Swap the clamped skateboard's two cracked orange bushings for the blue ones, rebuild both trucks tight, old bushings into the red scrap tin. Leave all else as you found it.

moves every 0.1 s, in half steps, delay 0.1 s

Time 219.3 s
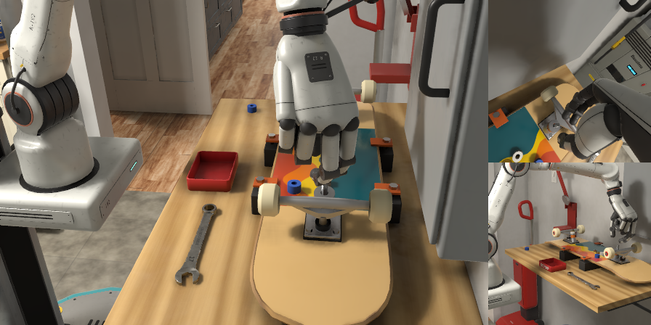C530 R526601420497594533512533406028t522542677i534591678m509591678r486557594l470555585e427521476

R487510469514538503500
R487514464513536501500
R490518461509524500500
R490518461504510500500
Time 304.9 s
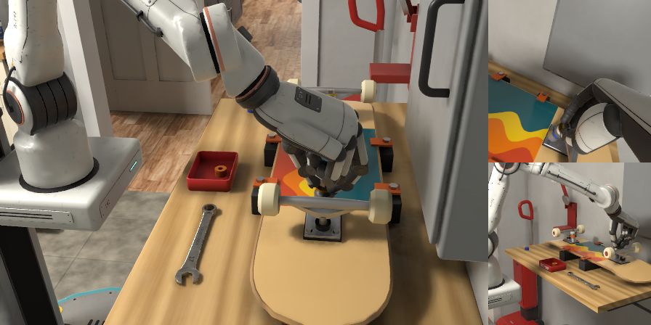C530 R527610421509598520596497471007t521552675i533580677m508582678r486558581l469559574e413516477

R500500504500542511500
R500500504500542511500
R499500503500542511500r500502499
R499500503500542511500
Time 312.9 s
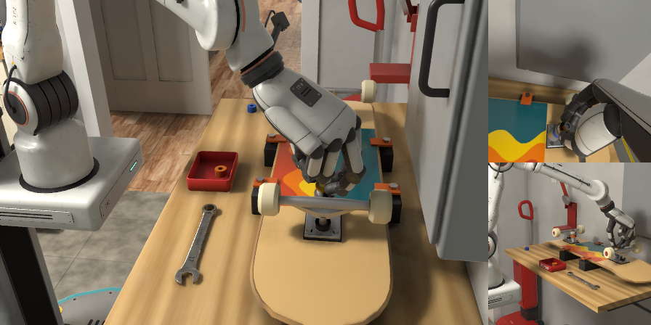C530 R528610422508598517586502449018t521547676i534585678m509587678r486560580l469559573e412515480

R499498498499454487500r500498509l501498507
R499498498499452487500i499501500l501499505
R499496498501448487500r500499506l501500504
R499496498501442487500l500500502
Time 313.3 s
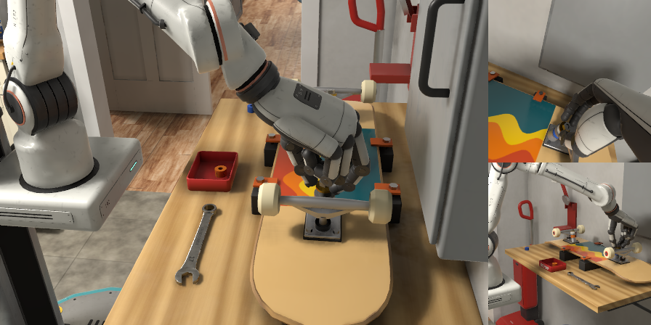C530 R528610421509598518597495477018t521547676i534586678m509587677r486557589l469556580e414516476

R499498498500436485500t500499500r500500503l500500502
R499498498500428485500l500500502
R499498498500422485500l501500502
R499498498500422485500
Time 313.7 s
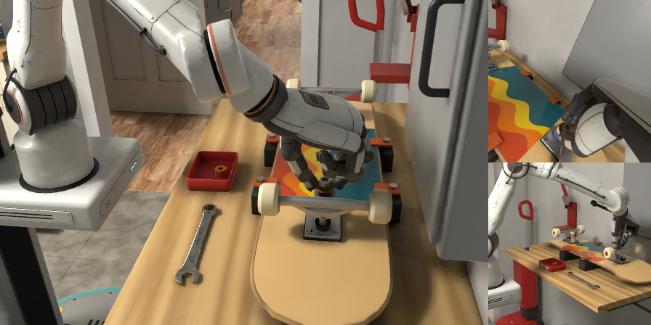C530 R528610421509597521596486524019t521546676i533587678m509587677r486557593l469556583e422522465

R500500500500422485500l501499501
R500500500500422485500
R500500500501424487500
R501500502503450492500
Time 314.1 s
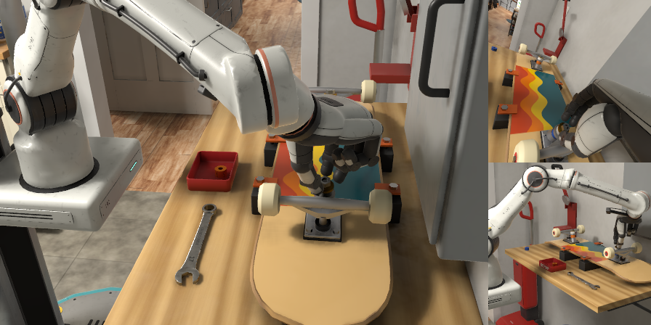C530 R528610421508597523559476577020t521546676i533587678m509587677r486557594l470555584e438539449

R499500503504478498500
hold
Rt500500501
Ri500499500m500499500
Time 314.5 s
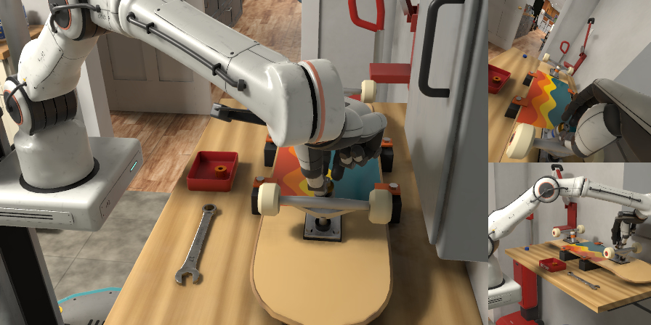C530 R528610421506596526545474586019t521546676i533587678m509587677r486557594l470555584e441544446

R499498503500502500500t500504500i500496500m500496500
R499498503500504500500t500505500
R498498501500506500500t500505500i500496500m500496500
R498498501501508502500t500503499i500499500m500499500
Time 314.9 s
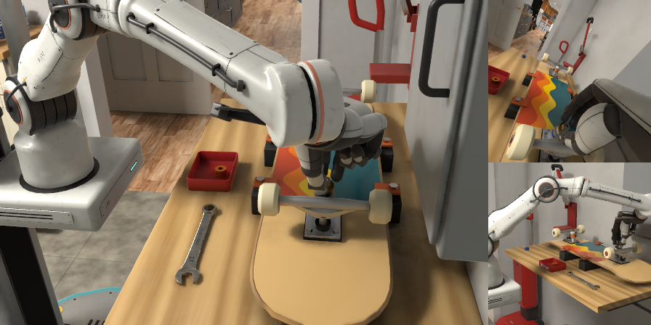C530 R528610421507596526547474585013t521549677i533583678m509583678r486557594l470555584e440543447

R497498503500516504500t501515495i499494498m500494497r500500497l500500498
R497500503500524504500t503526490i498488495m499488494r500500496l501500496
R497498503501542508500t503530488i498487495m499486493r500500496
R497498503501562513500t504531488i497486495m499484492r500500496l501501496
